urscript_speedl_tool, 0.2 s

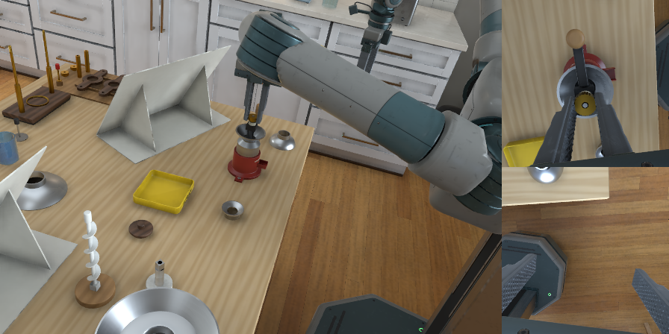R 433 533 1283, 0 100 0, 46 0 89, 128. L 94 604 1068, 0 100 0, 96 0 -26, 25. Base. Camera 791, 9 59 81, 99 -14 0

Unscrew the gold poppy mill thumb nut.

speedl(in_tool([0.000, 0.000, 0.000, 0.00, 0.00, 0.00]), a=5) # right
rq_move(0) # right
speedl(in_tool([-0.001, 0.001, -0.001, 0.01, 0.00, -2.11]), a=5) # left
rq_move(255) # left
set_base([0.000, 0.000, 0.00])
